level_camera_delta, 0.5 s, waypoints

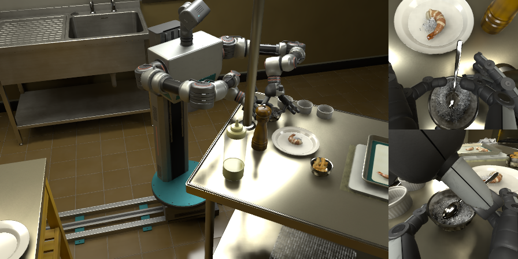R 366 1021 1514, 88 29 -37, -38 -3 -93, 76, tips 0 -49 145, 23 85 142, 0 44 147, -23 84 142. L 382 1007 1475, 3 81 -59, -100 0 -6, 20, tips 0 20 129, 23 -103 129, 0 -18 130, -23 -97 134. Base. Camera 1058, 0 60 80, 100 0 0

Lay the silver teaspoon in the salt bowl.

R499500500499500501486t500505500i500500500m500493499r500501500 L501492501500500500500t500500500i500500500m500500500r500496496 B500500500
